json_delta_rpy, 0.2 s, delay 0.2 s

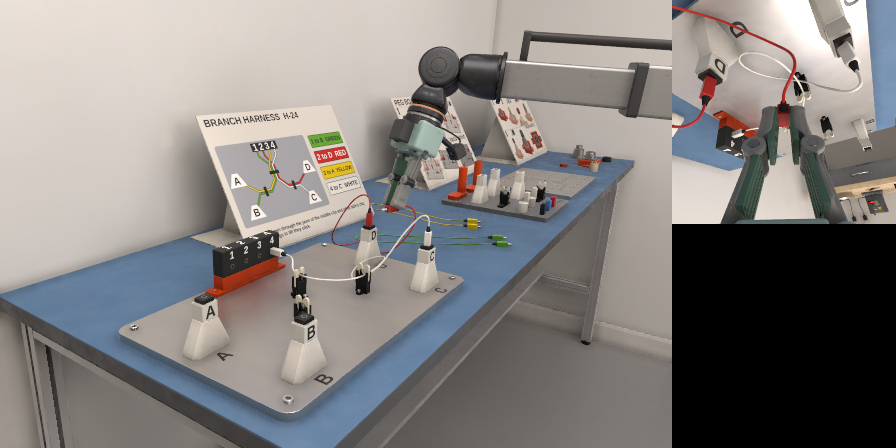R 822 311 153, 11 40 -91, -90 42 8, 10. Base. Camera 391 1113 383, 54 -79 -29, -82 -57 2

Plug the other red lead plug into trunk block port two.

{"arm": {"position": {"x": 0.6, "y": 35.9, "z": -22.8}, "rotation": {"roll": -0.1, "pitch": -0.7, "yaw": 3.7}, "grip": 0.00}}
